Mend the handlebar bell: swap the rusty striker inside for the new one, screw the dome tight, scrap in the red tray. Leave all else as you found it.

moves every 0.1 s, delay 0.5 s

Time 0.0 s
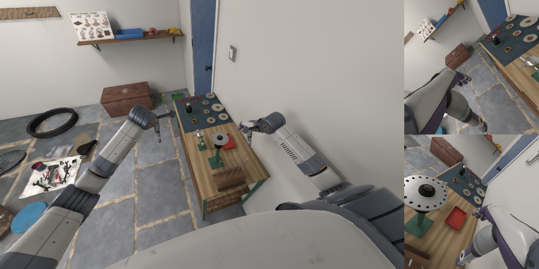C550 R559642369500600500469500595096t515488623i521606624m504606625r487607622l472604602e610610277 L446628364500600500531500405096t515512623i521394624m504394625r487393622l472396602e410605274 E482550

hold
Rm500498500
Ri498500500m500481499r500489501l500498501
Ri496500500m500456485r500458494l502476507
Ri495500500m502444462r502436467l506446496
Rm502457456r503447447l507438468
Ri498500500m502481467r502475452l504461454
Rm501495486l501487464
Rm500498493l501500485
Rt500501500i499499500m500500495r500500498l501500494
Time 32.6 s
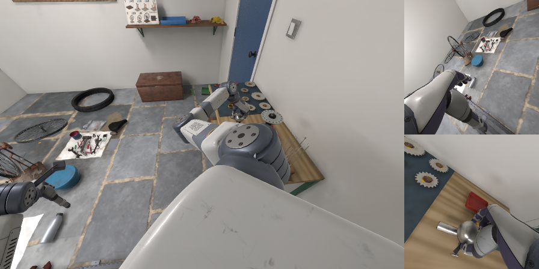C549 R561639411499600500600501502033t516514624i515581625m506544570r491540561l479539555e487596345 L370628290500600500588500452096t515512623i521394624m504394625r487393622l472396602e406605199 E439549

R500500500501471500500t500502500i500497500m500500501r500500501l500500501
R499499500501494500500t501499500i500501500m500500502
R499500500500520500500t500497500i500504500
R499500500499539501500t500496500i500504500
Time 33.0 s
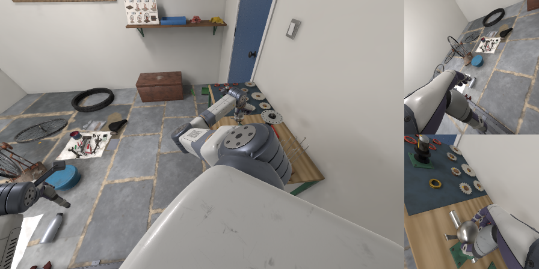C549 R561639411500600500571501570034t515514624i515581626m506544566r490540558l479540553e486604338 L370628290500600500588500452096t515512623i521394624m504394625r487393622l472396602e406606199 E439549

R499500500500549500500
R500499500500553500500t500497500i500501500m500500502r500500502l500500501e483475512
R500499501500555499500t500499500m500500505l500500502
R501499501499556499500m500500506
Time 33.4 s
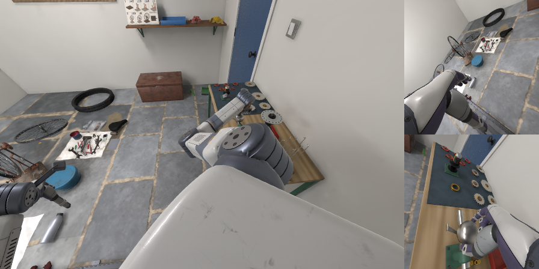C549 R560639411500600500549500587036t515512624i515583626m506544566r490540559l478540553e492609336 L370628290500600500588500452096t515512623i521394624m504394625r487393622l472396602e406606199 E439549

R501499501499557499500r500500502l500500502
R501499500499558499500t500503500i500497500m500500503r500500505l501499505
R501500500499555499500t500505500i500496500l501499504
R501499500500551500500i500496500
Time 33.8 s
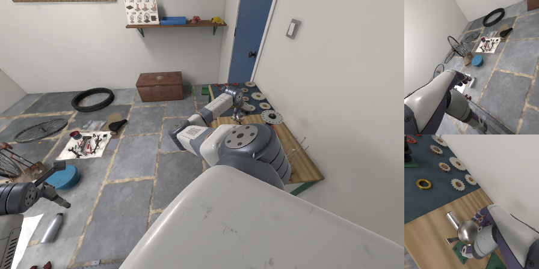C549 R560639411498600500592501539041t515508624i515586626m506544568r490540560l478540554e483600339 L370628290500600500588500452096t515512623i521394624m504394625r487393622l472396602e406605199 E439549

R501499500500535500500t500499500i500500499
R501499500500517500500t500504500i500495500
R500500500500490501500t501512499i501489499m500500497r500500497l500500498
R499500500500467501500t501519498i501482498l501500497
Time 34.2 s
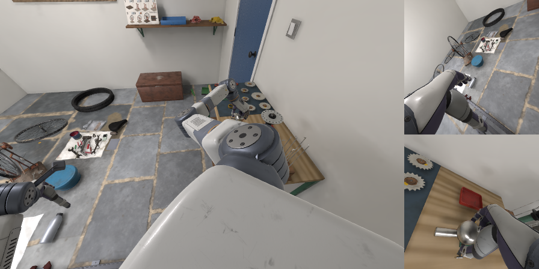C549 R560639411500600500592500462039t515509624i515584626m506544573r490540564l478539558e489592349 L370628290500600500588500452096t515512623i521394624m504394625r487393622l472396602e406605199 E439549

R499500499500450500500m500500497r500500497e461522471
R499500499500443500500t500518498i502482498m500500497r500500497l501501497
R499500499500441500500t500516498i502484498m500500497r500500497
R500500499501443499500t499513498i502487498m500500497l500500498e484529469
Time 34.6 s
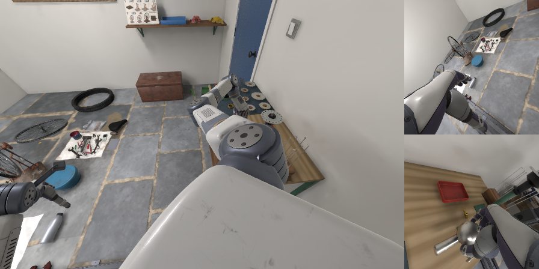C549 R561639411500600500570500429036t515511624i515581625m506544574r490540566l479539559e500585357 L370628290500600500588500452096t515512623i521394624m504394625r487393622l472396602e406605199 E439549

R500501499501444499500t498510499i501488499m500500497r500500497l500500498e496531473
R500500500501444500500t498509499i501489499m500500497l500500498
R500500500500445500500t498508499i500490499m500500497r500501497l500501498e516525487
R500500499501447500500m500500497l500501498
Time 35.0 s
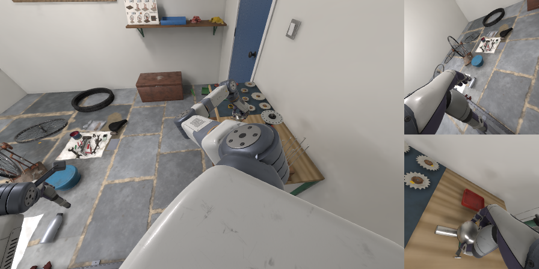C549 R561639411499600500599501489033t516514625i515580625m506544570r490540562l479539556e488593348 L370629290500600500588500452096t515512623i521394624m504394625r487393622l472396602e406606199 E439549

R500500499501459500500t500504500i501495500m500500499r500500499l500500499
Rt501500500i501500500m500500502r500499501l500499501
R500500500500505500500t500498500i500502500
R500500500500529501500t500496500i500504500
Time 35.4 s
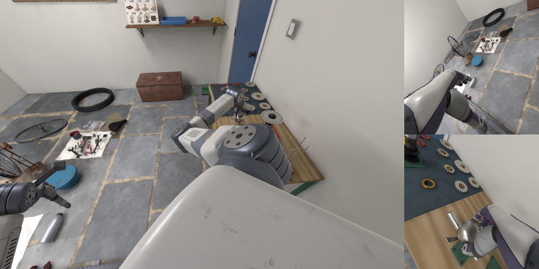C549 R561639411499600499579501562033t515514624i515581625m506544566r490540559l479540553e485603338 L370629290500600500588500452096t515512623i521394624m504394625r487393622l472396602e406606199 E439549

R499500500500545501500
R499500500500553500500t500497500
R499500501500555499500t500497500i499500500m500500503r500500503l501500502
R501499501500556499500i500499500m500500505l500500503e501479518
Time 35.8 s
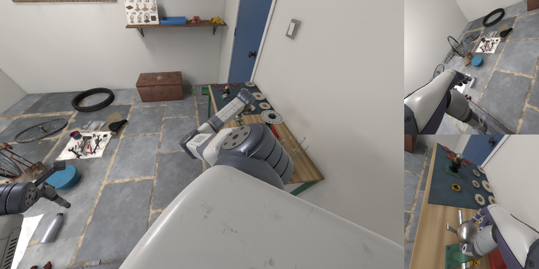C549 R560639411500600500545500589035t516513625i516582625m506544565r491540558l478540552e493611336 L370628290500600500588500452096t515512623i521394624m504394625r487393622l472396602e406606199 E439549

R501499501499556499500t499499500i500499500r500500503l500500503
R501500501499557499500m500500504r500501503l500500503
R501500501499557499500t499504500i500495500m500500504r500501505l501500504
R501499500500554500500t500504500
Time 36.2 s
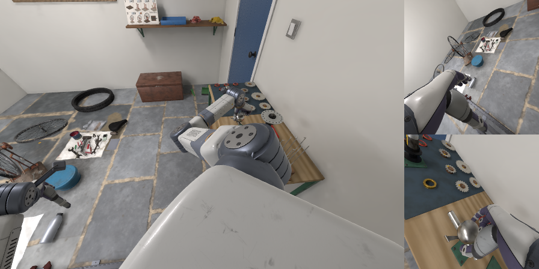C549 R560639411499600500588501547040t516510625i515586625m506544567r490540559l478539553e485603338 L370629290500600500588500452096t515512623i521394624m504394625r487393622l472396602e406606199 E439549

R501499499500544500500t500504500i500495500
R500499500500527500500t500503500i500501500
R500500500500504500500t501503500i500496500m500500499
R500500500500477501500t502510499i501489499m500500497r499500497l500500498
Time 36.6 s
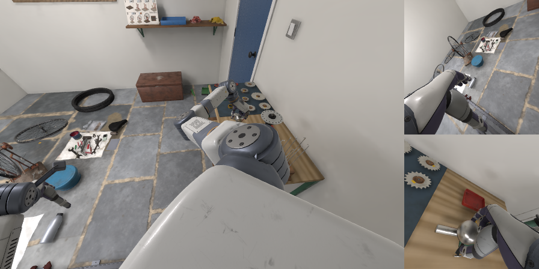C549 R560639411500600500596500471041t515508625i515585625m506544572r491540563l478539557e488594347 L370629290500600500588500452096t515512623i521394624m504394625r487393622l472396602e406606199 E439549

R500500500500457501500t502516498i502482498e465520476
R499500500500446500500t501517498i502483498m500500497l501500497
R499500500501442500500t500518497i502481497m500500497r500500497l501500497
R500500500501442500500t499516498i501482498m500500497
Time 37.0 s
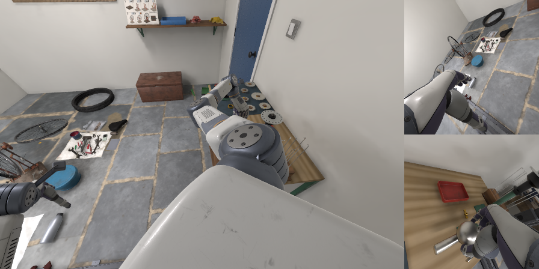C549 R560639411500600500570500428036t514511625i515582625m506544575r491540566l479539560e500586357 L370629290500600500588500452096t515512623i521394624m504394625r487393622l472396602e406606199 E439549

R500500500501442500500t499513498i501484498m500500497r500500497l500500498e490529471
R499500500501442499500t499512499i501486499m500500497r500500497l500500498e504532475
R499500500501443499500t499510499i501487499m500500497l500500498
R500500500501446500500t499509499i501487499m500500497r500501497l500501498
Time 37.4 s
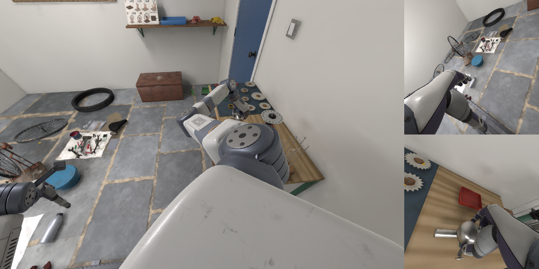C549 R561639411499600500598501479033t516513624i515580625m506544571r490540563l479539557e490592350 L370628290500600500588500452096t515512623i521394624m504394625r487393622l472396602e406605199 E439549

R500500500500452501500m500500497l500501498
R500499500500470501500m500500497r500501498
Rm500501498r500501498l500501498
hold
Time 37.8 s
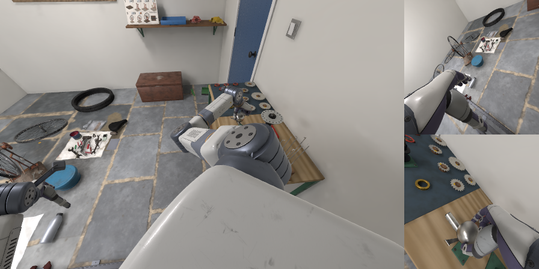C549 R561639411500600500583500555033t515514624i515581626m506544567r490540560l479539554e485603338 L370628290500600500588500452096t515512623i521394624m504394625r487393622l472396602e406606199 E439549

R499500499t499509499i502489499r500501499l500501499
Rt499508499
Rt500504500i501495500
R499500499500501500500t501500500i499500500
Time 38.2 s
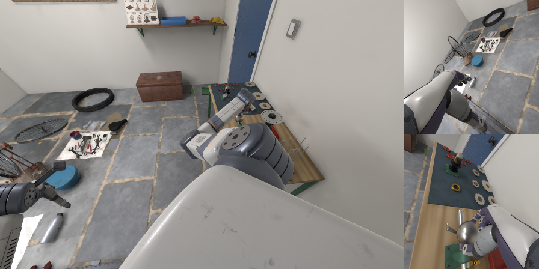C549 R560639411500600500543500590034t515513624i515580626m506544564r490541557l478540552e493611336 L370628290500600500588500452096t515512623i521394624m504394625r487393622l472396602e406606199 E439549

R499500500500514500500t500497500i499502500
R500500500500532500500t500495500i499504500
R499500500500546500500
R499500500500552500500e479476510
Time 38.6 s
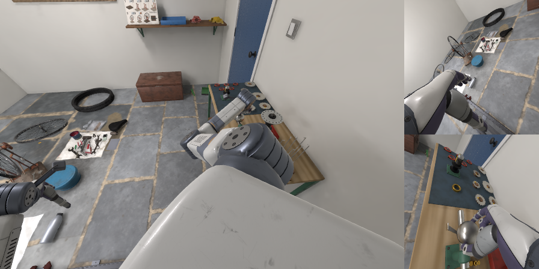C549 R561639411500600500543500590034t514513624i516581626m506545563r490542556l478542551e494611336 L370629290500600500588500452096t515512623i521394624m504394625r487393622l472396602e406606199 E439549

R499499501499555500500m500499503r500498502l500499501
R501499501499556499500m500500506r500499503l500499503
R502499501499556499500m500499506r500499503
R501500500500557499500m500500506r499501505l501499503
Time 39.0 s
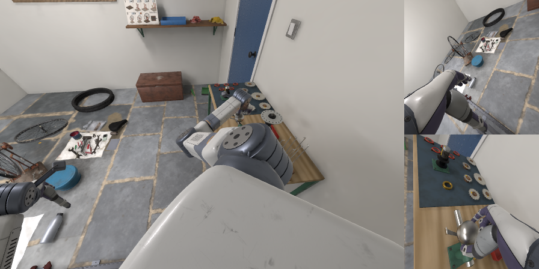C549 R561639411499600500567501575039t514510624i515584626m506545563r490542556l478542551e490608336 L370628290500600500588500452096t515512623i521394624m504394625r487393622l472396602e406606199 E439549

R501499500500557499500t501505500i501497500m500499506r500500507l501499506
R501499500500554500500l501499506
R501499500499543500500t500505500
R500500500499525500500t500503500i500496500
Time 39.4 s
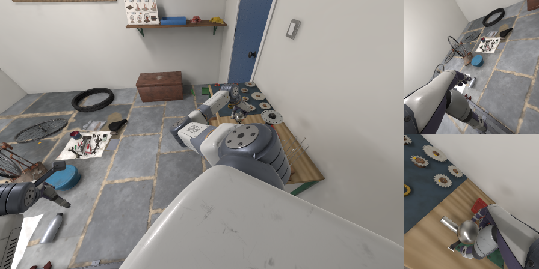C549 R560639411499600500600501509042t515508624i514586626m506544567r490541558l478541553e485598342 L370628290500600500588500452096t515512623i521394624m504394625r487393622l472396602e406606199 E439549

R500500500500501500500t500499500
R500500500501475501500t501503500
R500500500501456501500t502511499i501491499m500500498r500500498l500500498
R499500500500446500500t501518498i502485498m500500497r500500497
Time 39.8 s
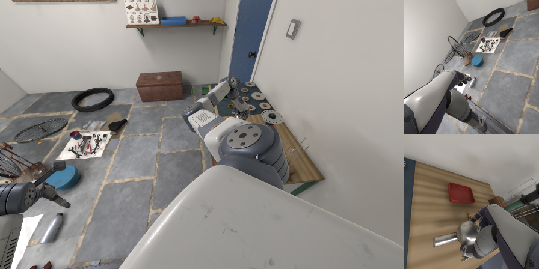C549 R561639411500600500579500438037t515511624i515583626m506543574r490541565l479539559e496589353 L370628290500600500588500452096t515512623i521394624m504394625r487393622l472396602e406605199 E439549

R499500500500442500500t500517498i502484498m500500497l501500497e467522468
R500500500500442500500t499518497i501482497m500500497r500500497
R500500499501442499500t499515498i501483498m500500497r500500497l501501497e492528472
R500500500501443499500t499514498i501484498m500500497e506533475
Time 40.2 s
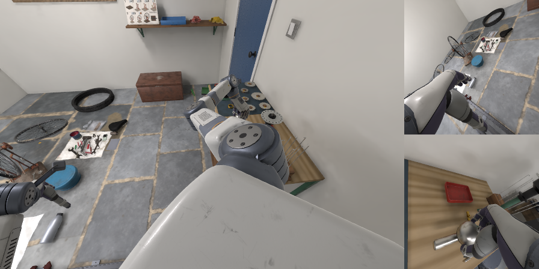C549 R560639411499600500584501445036t515511624i515581626m506543574r490541566l479539560e497588355 L370628290500600500588500452096t515512623i521394624m504394625r487393622l472396602e406606199 E439549

R500500500501443500500t499511499i502487499m500500497r500500497l500500498
R500500500500446500500t499510499i502488499m500500497l500500498
R500499500501454500500t500507499i501492499m500500499
R500500500501473500500t500502500i500498500m500500501r500500501l500500501
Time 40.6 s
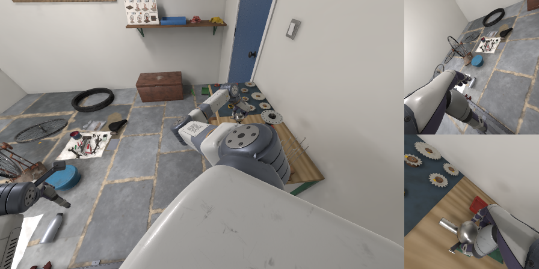C549 R560639411499600499598501520032t515514624i515581625m506543570r490541562l479539557e485597343 L370628290500600500588500452096t515512623i521394624m504394625r487393622l472396602e406606199 E439549

R500500500501496501500t500499500i499501500m500500502
R499500500500523501500t500497500i499504500
R499500500500541501500t500496500i500504500
R498500500500550500500i500503500e476477508
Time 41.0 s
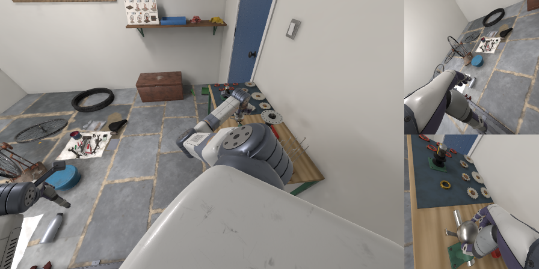C549 R560639411500600499557500582033t515514624i516581626m506543566r491541559l479540554e490609336 L370628290500600500588500452096t515512623i521394624m504394625r487393622l472396602e406605199 E439549

R499500501499555500500i500501500m500500501r500500501l500500501
R500500501499556500500m500500504r500500502l500500502
R501499501500557499500t500499500m500500504r499501503l500499502
R501499501500558499500m500500504r499500503l500499503
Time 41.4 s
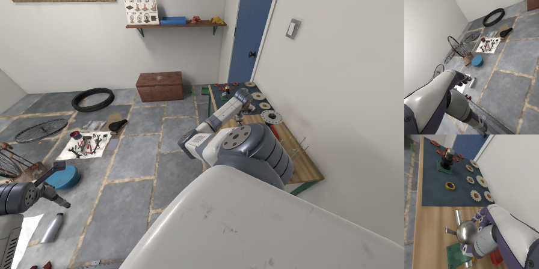C549 R560639411500600500561500579037t515512624i515584626m506543568r491541560l479540555e492610336 L370628290500600500588500452096t515512623i521394624m504394625r487393622l472396602e406606199 E439549

R501499500499558499500t500505500i501496500m500500503r500500504l500499503
R501500500499554500500t500505500
R501500500499549500500i500496500
R501500500500533500500t500501500
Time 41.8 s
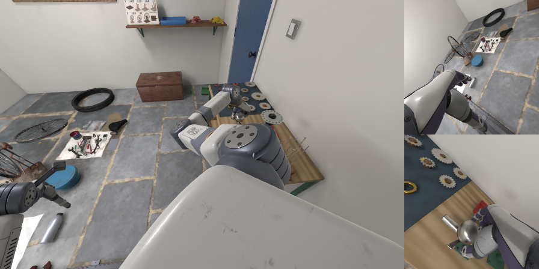C549 R560639411498600500599502517040t515509624i515586626m506543570r491540562l479540556e485600341 L370629290500600500588500452096t515512623i521394624m504394625r487393622l472396602e406606199 E439549

R500499500500512500500t501507500i500492500m500500499r500500499l501501499
R500500499500485501500t502515499i501487499m500500497r500500497l501500497
R499500500500462501500t502518498i502484498
R499500500500449500500t501517498m500500497r500500497l501500497
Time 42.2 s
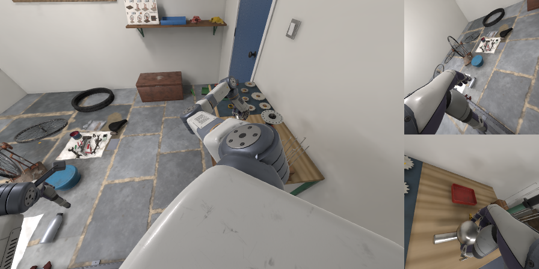C549 R560639411500600500583500444036t515512624i515583626m506543574r490541566l478539559e494591352 L370629290500600500588500452096t515512623i521394624m504394625r487393622l472396602e406606199 E439549

R499500500501443500500t500519497i502482497m500500497r500500497l501500497
R500500500501442500500t500517497i501482497m500500497
R500500500501444500500t500515498i501484498m500500497r499500497l500500498
R500500500500446499500t500514498i501485498m500500497r499500497l500500498
